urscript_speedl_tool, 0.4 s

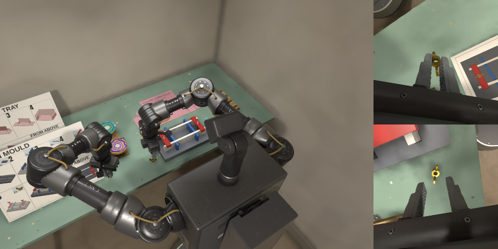R -128 1128 809, 1 100 0, 44 0 -90, 34. L -316 1120 681, 0 100 -1, -98 0 17, 14. Base. Camera 1197, 3 75 66, 100 -3 0

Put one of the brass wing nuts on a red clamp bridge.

speedl(in_tool([0.000, 0.000, 0.000, 0.00, 0.00, 0.00]), a=5) # right
rq_move(177) # right
speedl(in_tool([-0.085, -0.064, -0.014, 0.00, -0.01, 0.02]), a=5) # left
rq_move(255) # left
set_base([0.000, 0.000, 0.000])
